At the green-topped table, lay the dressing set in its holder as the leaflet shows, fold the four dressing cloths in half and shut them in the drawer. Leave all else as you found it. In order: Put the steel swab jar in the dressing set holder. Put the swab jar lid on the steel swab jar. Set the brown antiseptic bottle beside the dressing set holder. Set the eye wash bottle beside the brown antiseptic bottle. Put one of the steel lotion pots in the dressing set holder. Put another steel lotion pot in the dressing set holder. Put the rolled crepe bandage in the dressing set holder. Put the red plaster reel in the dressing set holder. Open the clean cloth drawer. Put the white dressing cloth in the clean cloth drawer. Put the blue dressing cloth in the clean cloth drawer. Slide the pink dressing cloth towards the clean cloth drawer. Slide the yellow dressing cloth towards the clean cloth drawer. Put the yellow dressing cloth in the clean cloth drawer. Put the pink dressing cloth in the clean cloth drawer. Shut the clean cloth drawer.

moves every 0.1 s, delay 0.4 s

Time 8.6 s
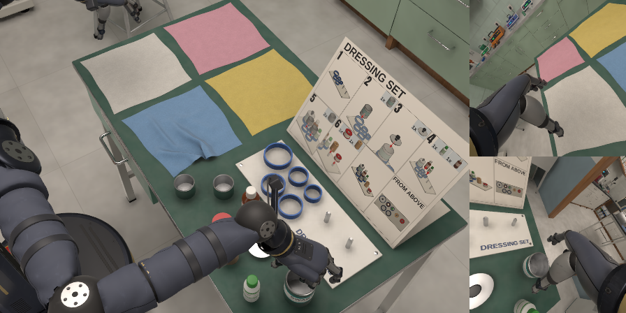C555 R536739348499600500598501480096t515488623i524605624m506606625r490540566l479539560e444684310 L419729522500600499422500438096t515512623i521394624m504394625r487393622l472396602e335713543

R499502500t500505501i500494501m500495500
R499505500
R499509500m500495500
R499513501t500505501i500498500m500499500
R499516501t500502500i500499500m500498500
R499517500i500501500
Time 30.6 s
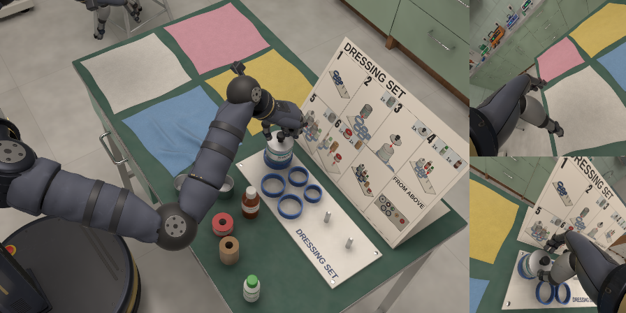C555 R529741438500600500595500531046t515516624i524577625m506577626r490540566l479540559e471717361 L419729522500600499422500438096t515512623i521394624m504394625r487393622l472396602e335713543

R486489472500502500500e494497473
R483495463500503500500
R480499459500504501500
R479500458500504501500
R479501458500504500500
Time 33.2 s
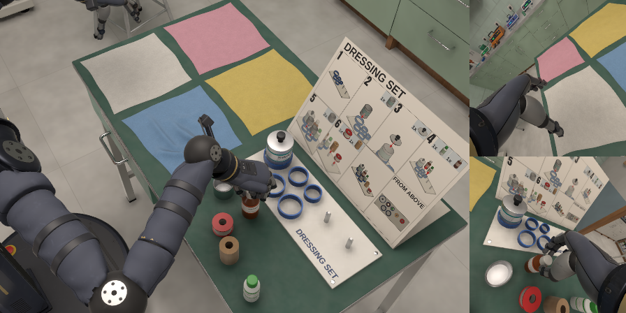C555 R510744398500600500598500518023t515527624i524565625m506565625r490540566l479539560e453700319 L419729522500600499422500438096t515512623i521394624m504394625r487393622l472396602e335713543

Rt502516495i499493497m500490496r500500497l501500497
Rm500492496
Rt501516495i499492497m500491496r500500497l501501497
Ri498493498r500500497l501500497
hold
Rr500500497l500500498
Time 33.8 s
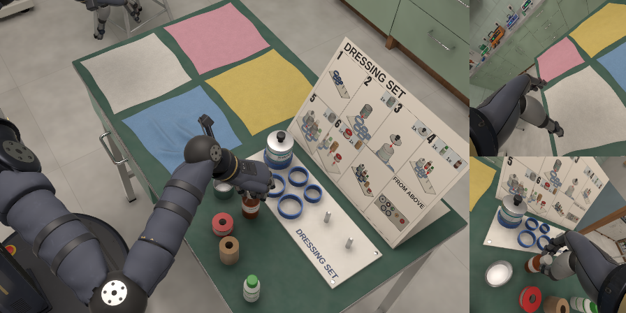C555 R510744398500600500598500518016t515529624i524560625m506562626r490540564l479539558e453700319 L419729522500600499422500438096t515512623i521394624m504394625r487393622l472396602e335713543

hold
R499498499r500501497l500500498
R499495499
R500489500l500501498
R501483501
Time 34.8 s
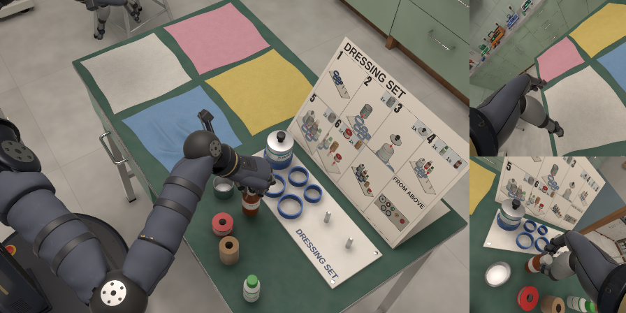C555 R510739398500600500598500518016t515530624i523560625m507561625r490541557l479541552e453700319 L419729522500600499422500438096t515512623i521394624m504394625r487393622l472396602e335713543

R526497520499498500500
R528499521499498500500t502522492
R528499522500498500500
R528499522500498499500
R528499521500498499500
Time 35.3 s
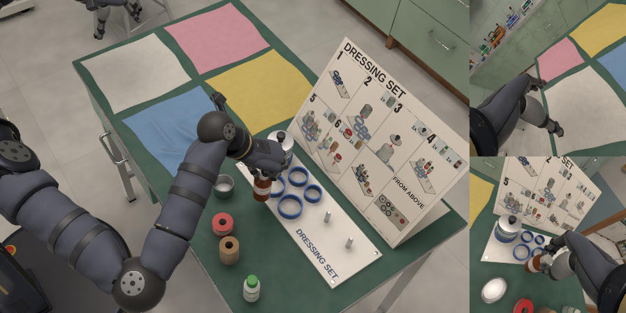C555 R518732405500600500598500519015t515530624i524560625m506561626r490543556l478541551e459706328 L419729522500600499422500438096t515512623i521394624m504394625r487393622l472396602e335713543

R527500520500498499500
R524502518
R517505513501499499500
R511508508
R506508504
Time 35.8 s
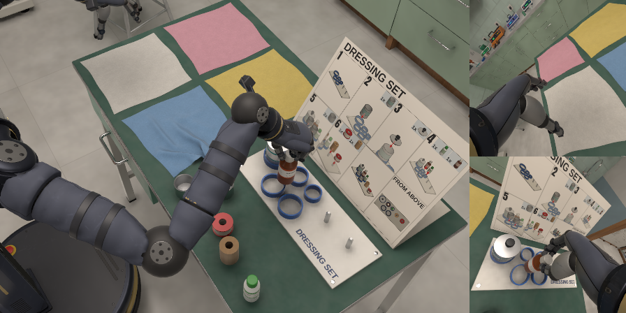C555 R534731416499600500597501523015t515530624i524560625m506561626r490543556l478541551e468712346 L419729522500600499422500438096t515512623i521394624m504394625r487393622l472396602e335713543

R503506502
R501503501
hold
hold
hold
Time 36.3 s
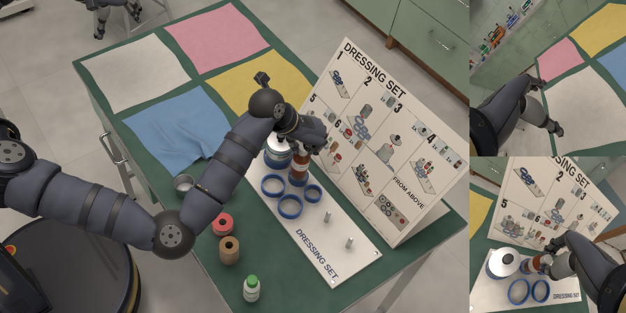C555 R541735422500600500597500524015t515530624i524560625m506561626r490543556l478541551e471713355 L419729522500600499422500438096t515512623i521394624m504394625r487393622l472396602e335713543

R500501499
R500503500
R500505500
R499507500
R499508500
R500508500
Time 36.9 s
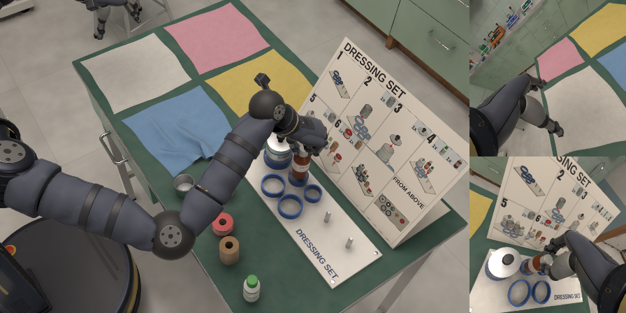C555 R541736422500600500597500524015t515530624i524560625m506561626r490543556l478541551e471713355 L419729522500600499422500438096t515512623i521394624m504394625r487393622l472396602e335713543

R500508500
R500508500t501522492m500487494e498506501
R500506500
R500504500
hold
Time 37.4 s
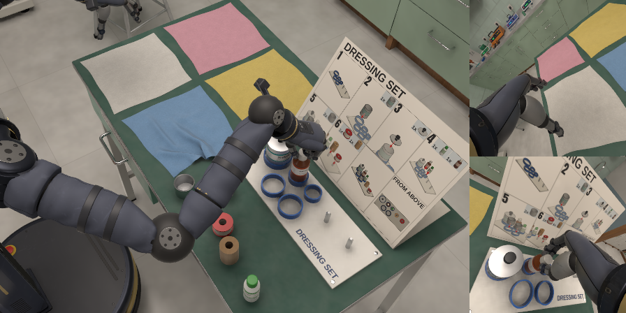C555 R541740422500600500597500524015t515530624i524560625m506561626r490543556l478541551e470715355 L419729522500600499422500438096t515512623i521394624m504394625r487393622l472396602e335713543

hold
Rt500511497i499495499m500493498
Rt500501500i500500501m500499500
Rt500499500i500502500m500502500
Rt500498500i500503500m500503500
Rt500497499i500504499m500504499
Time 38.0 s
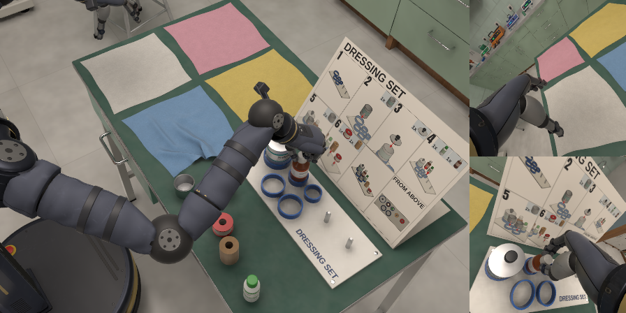C555 R541742422500600500597500524016t515530624i524560625m506562626r490543556l478541551e469716355 L419729522500600499422500438096t515512623i521394624m504394625r487393622l472396602e335713543

R500501500t500493500i500510500m500509500r500499502l500499501
Rt500487500i500515500m500513500r500500504l501497503
Rt500490500m500511500r500499504l501498505
Rt500495500i500507500r500497504
Rr500497504
Rr500500503l500501503
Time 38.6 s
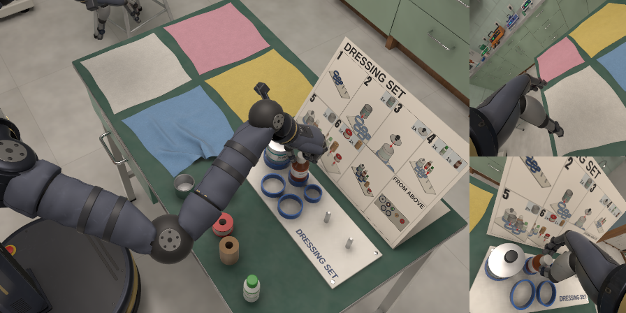C555 R541743422500600500597500524030t515524624i524567625m506569625r490543557l478541551e469717355 L419729522500600499422500438096t515512623i521394624m504394625r487393622l472396602e335713543

Rr500501504l500500503
Rr500500502
Rr500500502l500500502
Rr500499501
hold
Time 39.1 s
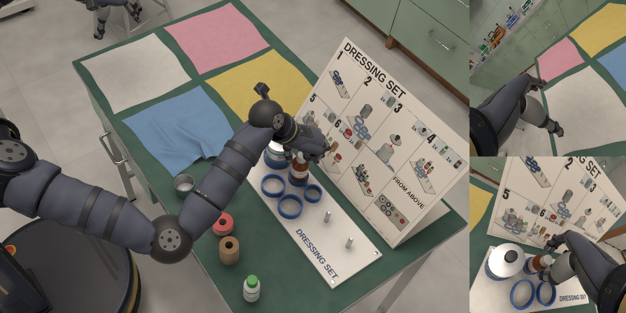C555 R541743422500600500597500524046t515516624i524577626m506577625r490541563l479539557e469717355 L419729522500600499422500438096t515512623i521394624m504394625r487393622l472396602e335713543

hold
R499495500
R499490499
R499483499
R499477498
R497476493500501500500
R494480486500502500500
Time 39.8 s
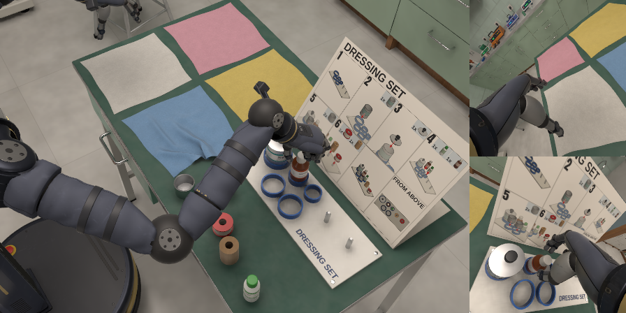C555 R541741422500600500597500524046t515516624i524577626m506577625r490540566l478540559e469716355 L419729522500600499422500438096t515512623i521394624m504394625r487393622l472396602e335713543

R490487475500503500500
R486494467500504500500
R484499461500505500500
R483501459500506501500
R483501459500506501500
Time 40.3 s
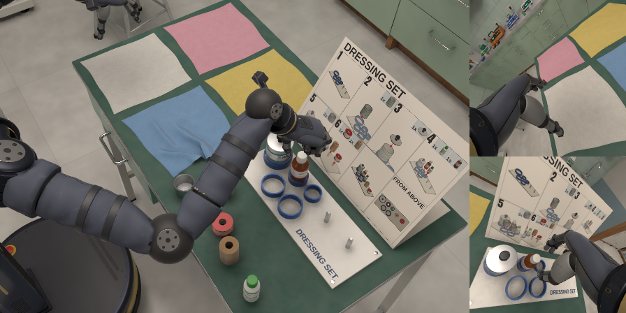C555 R539731418500600500597500522046t515516624i524577626m506577625r490540566l478540559e470712353 L419729522500600499422500438096t515512623i521394624m504394625r487393622l472396602e335713543

R483501460500505501500
R483501459500505500500
R483501459500506500500
R482501459500506501500
R482501459500505501500
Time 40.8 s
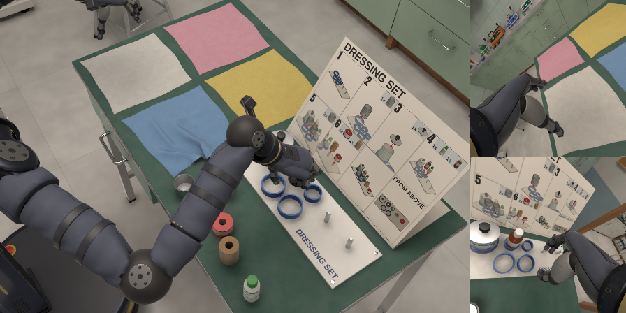C555 R531731396500600500599500512046t515516624i524577626m506577625r490540566l478540559e462707332 L419729522500600499422500438096t515512623i521394624m504394625r487393622l472396602e335713543

R483501459500505500500
R483500460500506500500
R483501460500506501500
R483502460500505501500
R485503463500505500500
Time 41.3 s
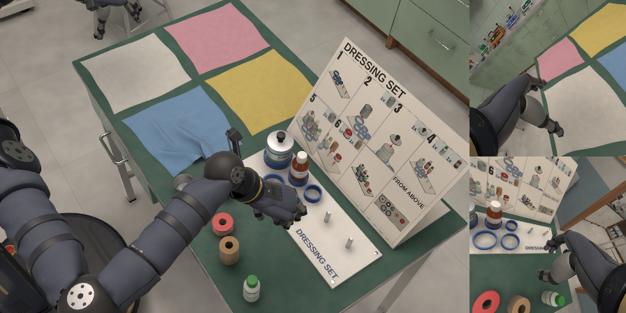C555 R521731374500600500600500502046t515516624i524577626m506577625r490540566l478540559e446687312 L419729522500600499422500438096t515512623i521394624m504394625r487393622l472396602e335713543

R487506468500505500500
R491511478
R494516488499502500500
R497519494
R498520496
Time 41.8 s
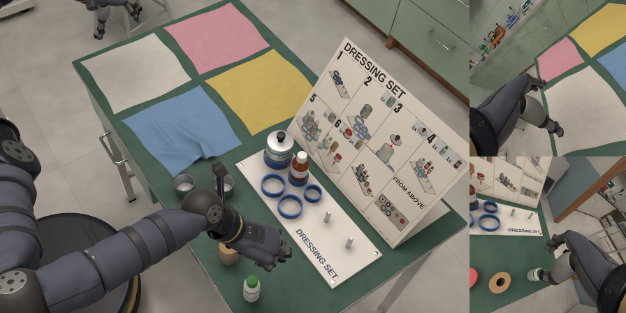C555 R513733353500600500600500492046t515516624i524577626m506577625r490540566l478540559e428665305 L419729522500600499422500438096t515512623i521394624m504394625r487393622l472396602e335713543

R499519497500501500500
R498518498
R499513499
R499508499
R500504499
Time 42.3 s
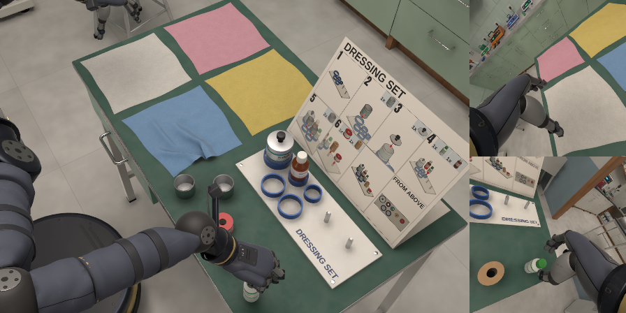C555 R510742347500600500599500489046t515516624i524577626m506577625r490540566l478540559e425663305 L419729522500600499422500438096t515512623i521394624m504394625r487393622l472396602e335713543

hold
hold
Rt500504500i500495500m500496500
Rt500512500i500488500m500488500
Rt500512500i500487500m500488500
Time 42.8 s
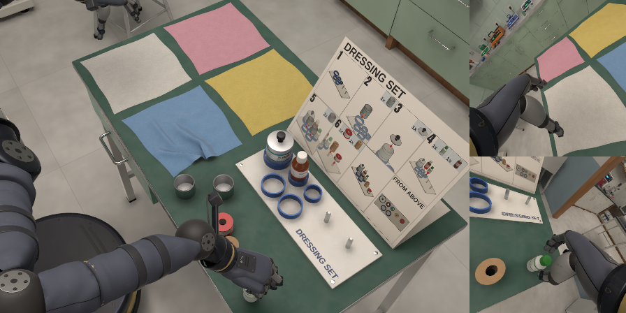C555 R510747346500600500599500488046t515516624i524577626m506577625r490540566l478540559e427665305 L419729522500600499422500438096t515512623i521394624m504394625r487393622l472396602e335713543

Rt500511500i500487500m500488500
Rt500510500i500494500m500489500
Rt500509500i500494500m500495500
Rt500503499i500497499m500499499
Rt501510496i499494498m499496497r500501498l501500498
Rt502517493i498491496m499491495r500500497
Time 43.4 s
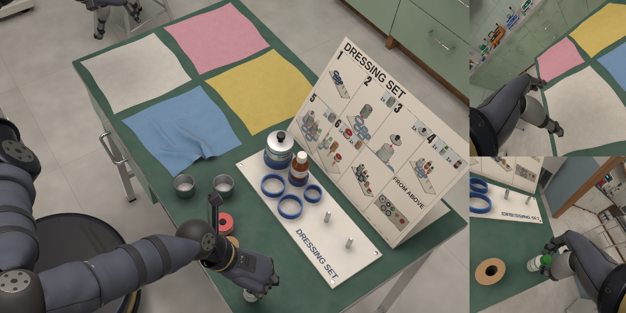C555 R510747346500600500599500488020t515529624i524563626m506564626r490540566l478540559e427665305 L419729522500600499422500438096t515512623i521394624m504394625r487393622l472396602e335713543

Rt502520493i498491497l501500497
Rt502520494i498489497m500490496r500500497
Rr500500497l500500498
Ri498489496r500500497l500500498
Rr500500497l500500498
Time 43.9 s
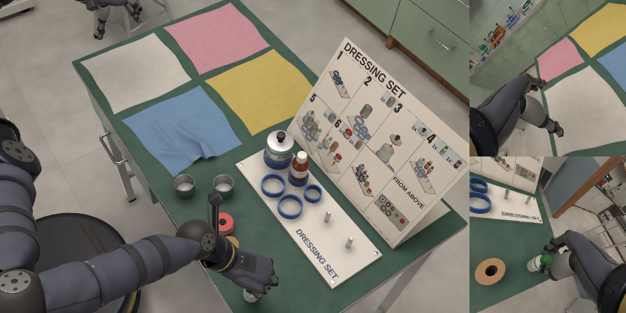C555 R510747346500600500599500488016t515530624i524561625m506562625r490540564l479540558e427665305 L419729522500600499422500438096t515512623i521394624m504394625r487393622l472396602e335713543

hold
R499499500r500501497l500501498
R499496500
R500492501e497501499
R501485501r499501499l500501498
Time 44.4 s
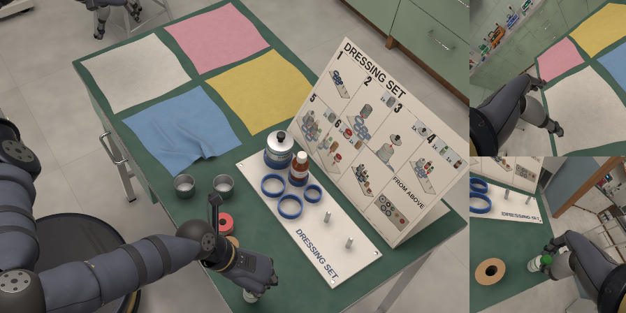C555 R510747346500600500599500488016t515530624i524560625m506562625r490540560l479540554e427665305 L419729522500600499422500438096t515512623i521394624m504394625r487393622l472396602e335713543

R501479501
R502476503
R505478509500499500500r500501499
R511485517500497501500
R516492525500496501500
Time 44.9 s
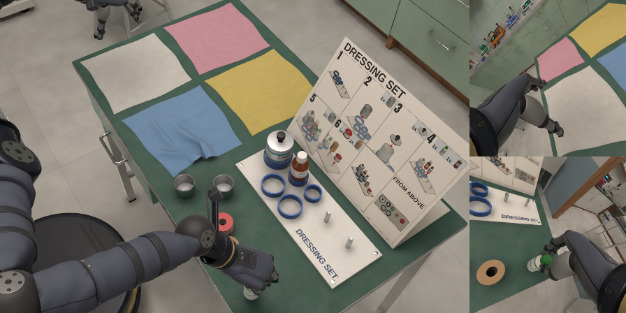C555 R510743346500600500599500488016t515530624i524560625m506562625r490541557l478541552e426665305 L419729522500600499422500438096t515512623i521394624m504394625r487393622l472396602e335714543

R520496531500495500500
R523498534500494499500
R523499536500494500500
R523500537500495500500
R523500536500495500500
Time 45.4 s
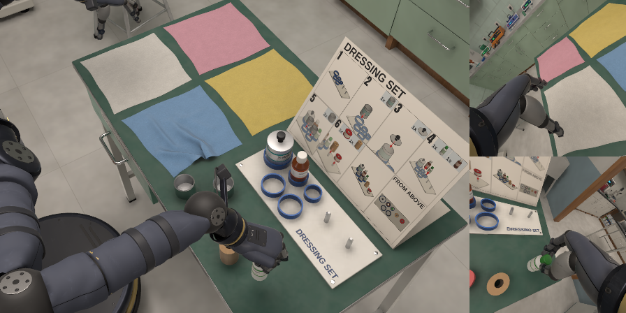C555 R516734355499600500600501493016t515530624i524560625m506562625r490542556l478541551e429666306 L419729522500600499422500438096t515512623i521394624m504394625r487393622l472396602e335714543

R523500536500494499500e533553525
R523499536500494499500
R523499537500494499500
R523500537500495500500
R523500537500495500500
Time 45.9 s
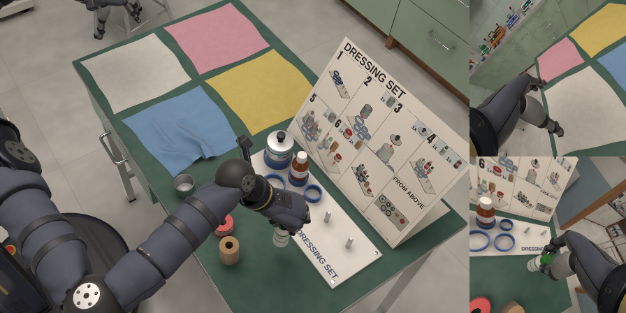C555 R528734375499600500600501503016t515530624i524560625m506562625r490542556l478541551e447689313 L419729522500600499422500438096t515512623i521394624m504394625r487393622l472396602e335714543

R522499536500494499500
R521500534500494499500
R519502530500496499500
R515505525500497499500
R510508517
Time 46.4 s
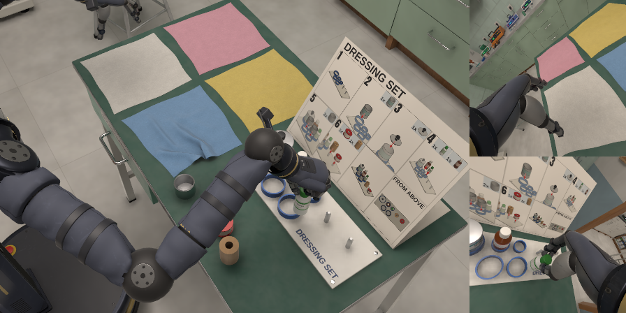C555 R541734395499600500599501514016t515530624i524560625m506562625r490542556l478541551e462709334 L419729522500600499422500438096t515512623i521394624m504394625r487393622l472396602e335713543

R506510510500499499500
R503508504
R500505502
R500502501501500500500
hold
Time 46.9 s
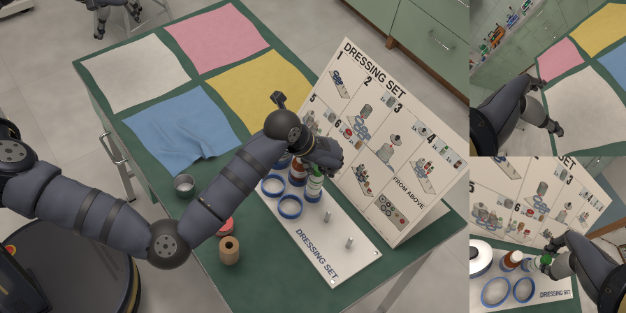C555 R549737409500600500598500521016t515530624i524560625m506562625r490542556l478541551e469713350 L419729522500600499422500438096t515512623i521394624m504394625r487393622l472396602e335713543

hold
hold
R499501499
R499503499
R500505500
R500507500
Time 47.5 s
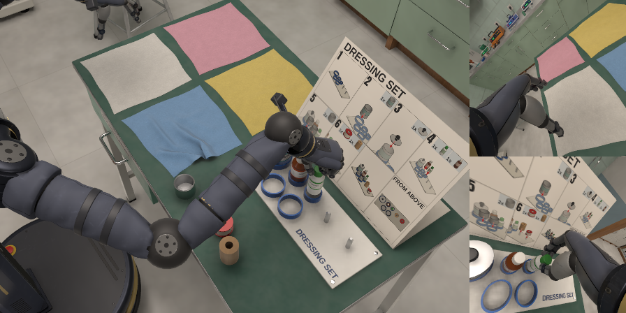C555 R549739410500600500598500521016t515530624i524560625m506562625r490542556l478541551e469714351 L419729522500600499422500438096t515512623i521394624m504394625r487393622l472396602e335713543

R500509500t501520493r500501499
R500509500
R500508500
R499507500
R499506500
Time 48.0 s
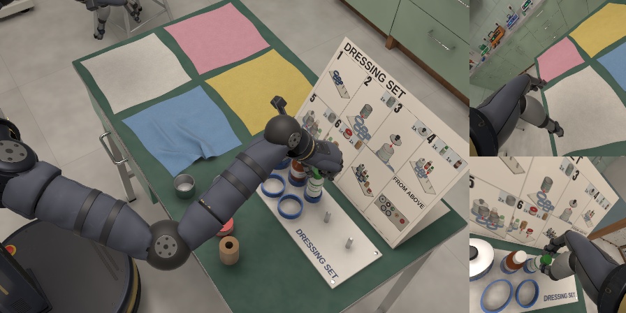C555 R549741410500600500598500521016t515530624i524560625m506562625r490542556l478541551e469714350 L419729522500600499422500438096t515512623i521394624m504394625r487393622l472396602e335713543

R500504500
R500502500
hold
hold
hold
